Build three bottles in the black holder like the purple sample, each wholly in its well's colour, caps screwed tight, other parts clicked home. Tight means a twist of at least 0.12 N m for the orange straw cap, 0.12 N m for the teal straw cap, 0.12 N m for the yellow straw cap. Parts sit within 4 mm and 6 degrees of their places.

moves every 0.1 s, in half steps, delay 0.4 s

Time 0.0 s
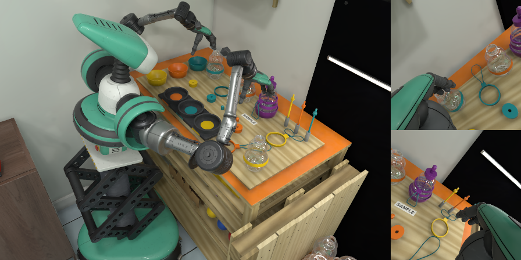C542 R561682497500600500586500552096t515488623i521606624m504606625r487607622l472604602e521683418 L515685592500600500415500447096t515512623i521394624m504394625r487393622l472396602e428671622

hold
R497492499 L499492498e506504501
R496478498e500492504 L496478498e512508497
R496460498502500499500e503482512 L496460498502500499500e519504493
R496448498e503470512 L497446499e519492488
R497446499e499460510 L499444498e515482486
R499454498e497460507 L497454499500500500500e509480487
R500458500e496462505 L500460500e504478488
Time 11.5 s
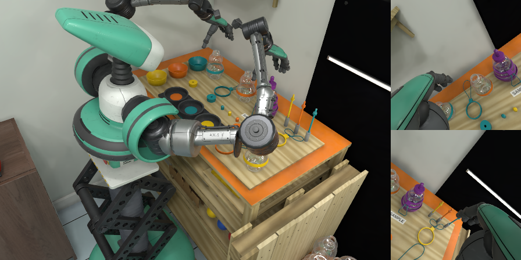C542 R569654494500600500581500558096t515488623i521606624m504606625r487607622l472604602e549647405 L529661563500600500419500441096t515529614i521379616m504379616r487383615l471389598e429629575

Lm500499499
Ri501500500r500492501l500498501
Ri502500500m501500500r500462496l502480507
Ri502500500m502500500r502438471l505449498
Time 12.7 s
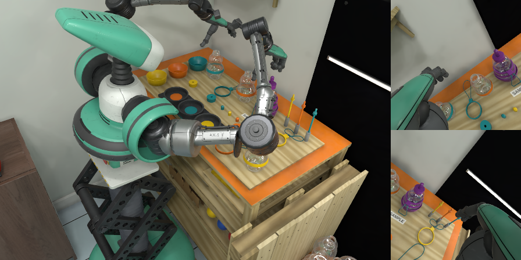C542 R569654494501600500581500558096t515488623i523606624m506606625r490540568l479538564e549647405 L529661563500600500419500441096t515537606i521370607m504370608r487369605l469375583e429629575

L487548574500484500500t500498503m500504504r500504504l501503503
L485558590500482500500t500498502i500502502
L485564592500482500500t500498502i500501500m500499500
L485562592502482499500t500493504i500506503m500502501
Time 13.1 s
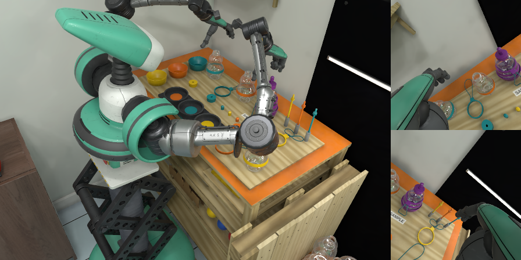C542 R569654494500600500581500558096t515488623i523606624m506606625r490540567l478539560e549647405 L528663566500600500421500439096t515532610i521375612m504374612r487374608l470378588e428630576

L484562591502480499500t500499500i500501500m500501500e484524512
L484560591502480499500t500496502i500502501m500503501
L484560591500480500500t500502499i500497499m500499500
R499500498 L484562591500482500500m500499500
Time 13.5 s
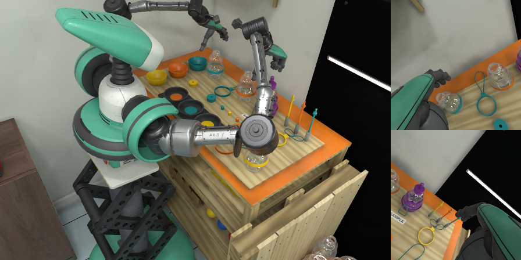C542 R569654494500600500581500558096t515488623i523606624m506606625r490540567l478539560e549647405 L525675584500600499429499430096t515529613i521378614m504376614r487377612l471381590e424636580

L485562592500480500500
L485562592502480499500e502522506
L485560590502480499500e508520505
L484560588502482499500e515520505
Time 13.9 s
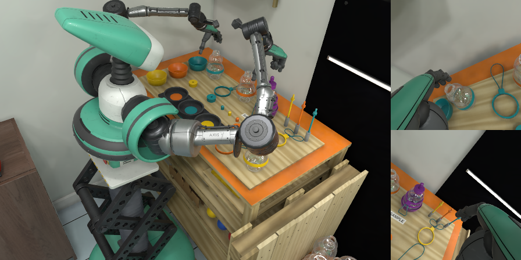C542 R569654494501600500581500558096t515488623i523606624m506606625r490540567l478539560e548647405 L522688602500600499439499421096t515527615i521379614m504378615r487377612l471381590e421642583

L485560590501482502500
L486560591502480499500
L485562590502480499500
L485562590502480499500
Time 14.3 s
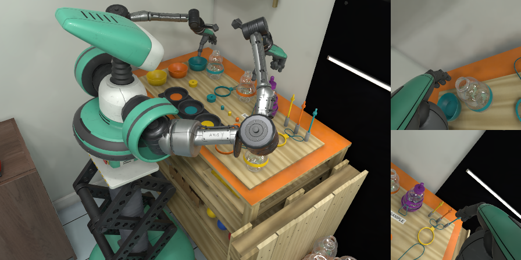C542 R569654494501600500581500558096t515488623i523606624m506606625r490540567l478539560e548647404 L519700621500600500451500413096t515528614i521378614m504377615r487377612l471381590e422647584

L485562590500482500500
L487560584502482499500
L488558571502484499500
L493550552502488499500
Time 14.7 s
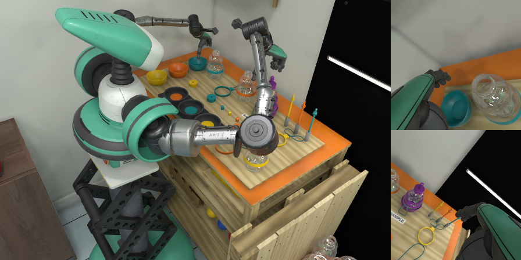C542 R569654494501600500581500558096t515488623i523606624m506606625r490540567l478539560e548647404 L515713639500600500463500407096t515528614i521378614m504377615r487377612l471381590e427652585

L496538531
L500524514
hold
hold
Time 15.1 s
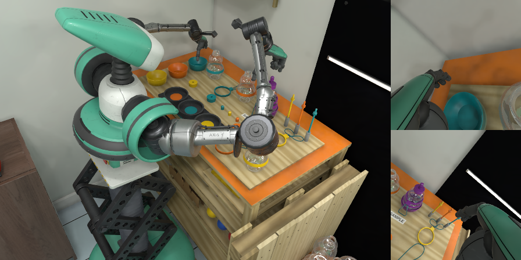C542 R569654494501600500581500558096t515488623i523606624m506606625r490540567l478539560e548647404 L512725656499600500474499403096t515528614i521378614m504377615r487377612l471381590e436661584

hold
hold
L497512499
L493524500e498504501
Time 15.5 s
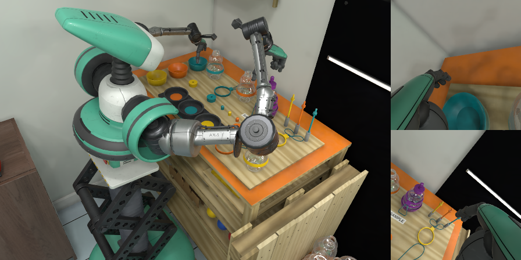C542 R569654494501600500581500558096t515488623i523606624m506606625r490540567l478539560e548647404 L512730659500600500475500403096t515528614i521378614m504377615r487377612l471381590e440665582

L490530499e498504501
L491526501
L493522500
L494520499
L497516499
